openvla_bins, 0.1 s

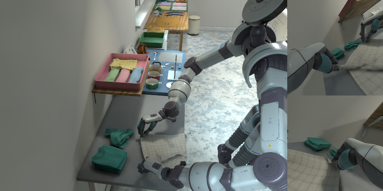R -5 255 1590, -41 89 22, -89 -34 -30, 0, tips 20 53 153, 29 66 155, 6 62 155. L 9 416 1364, -37 50 78, 77 63 -4, 0, tips 17 -57 152, 32 -63 155, 3 -65 156. Base. Camera 1892, -1 -83 -56

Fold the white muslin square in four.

124 130 130 128 128 128 0 128 128 128 128 128 128 128 128 128 123 129 130 128 128 129 0 128 128 128 128 128 128 128 128 128 128 128 128
